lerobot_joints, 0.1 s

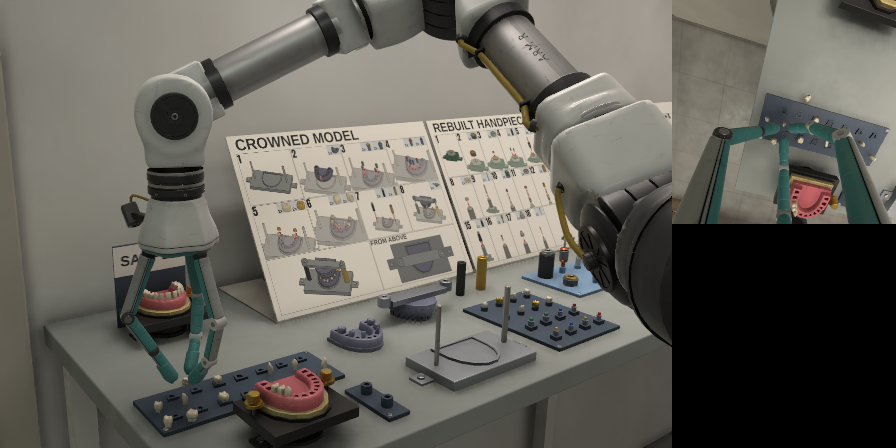R joints -11 130 3 101 -54 64 -7, 510 -394 50, 0 0 -100, -95 -32 0, 16, tips 0 -14 199, 12 8 200, -12 7 199. Torso joints 213. Base. Camera 390 366 417, -6 -97 -25, -100 6 1
{"j1.pos": -10.8, "j2.pos": 130.1, "j3.pos": 3.0, "j4.pos": 101.0, "j5.pos": -54.2, "j6.pos": 64.5, "j7.pos": -7.3, "grip.pos": 9, "thumb_x.pos": 0.0, "thumb_y.pos": -14.2, "thumb_z.pos": 199.5, "index_x.pos": 12.2, "index_y.pos": 7.5, "index_z.pos": 199.6, "middle_x.pos": -12.4, "middle_y.pos": 6.9, "middle_z.pos": 199.1, "t1.pos": 213.5, "forward.pos": 0.0, "left.pos": 0.0, "turn_left.pos": 0.0}

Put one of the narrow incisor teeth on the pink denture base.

{"j1.pos": -11.3, "j2.pos": 129.9, "j3.pos": 2.8, "j4.pos": 101.7, "j5.pos": -54.9, "j6.pos": 63.2, "j7.pos": -6.8, "grip.pos": 9, "thumb_x.pos": 0.0, "thumb_y.pos": -13.8, "thumb_z.pos": 199.5, "index_x.pos": 12.1, "index_y.pos": 7.4, "index_z.pos": 199.6, "middle_x.pos": -12.5, "middle_y.pos": 6.9, "middle_z.pos": 199.0, "t1.pos": 213.5, "forward.pos": 0.0, "left.pos": -0.1, "turn_left.pos": 0.0}
